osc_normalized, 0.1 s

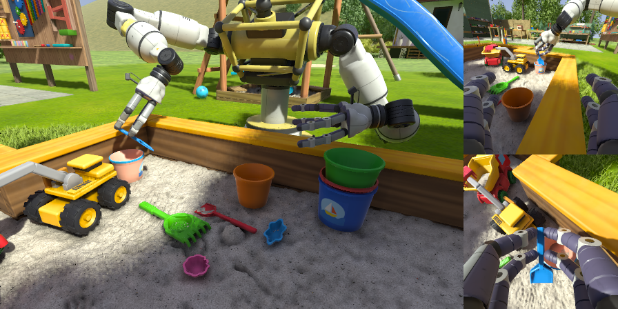R 855 -346 292, 62 -27 -74, -61 -76 -22, 14, tips 29 -20 234, 29 20 234, -29 20 233, -29 -19 233. L 607 302 333, 33 -93 -15, -94 -34 4, 202, tips 29 117 235, 29 -117 234, -29 -117 234, -29 117 234. Camera 1529 502 599, -81 -43 -39, -47 88 0

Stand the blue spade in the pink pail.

[0.038, -0.049, 0.012, -0.089, -0.009, 0.078, 0.99, 0.000, 0.000, 0.000, 0.000, 0.000, 0.000, 0.000, 0.000, 0.000, 0.000, 0.000, 0.000, -0.001, 0.002, 0.000, 0.000, 0.000, 0.000, -1.00, 0.000, 0.000, 0.000, 0.000, 0.000, 0.000, 0.000, 0.000, 0.000, 0.000, 0.000, 0.000]
